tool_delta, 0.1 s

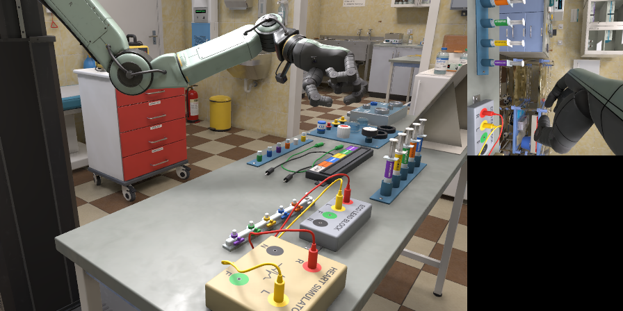R 215 156 767, 0 59 -80, 98 -15 -11, 9, tips 22 37 128, 23 77 131, 8 52 90, -13 48 79. Base. Camera 375, 0 33 94, 100 -1 0

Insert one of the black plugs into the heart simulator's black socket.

R538479492510514509499t499500500i500500500m500500500r500500500 B500500500
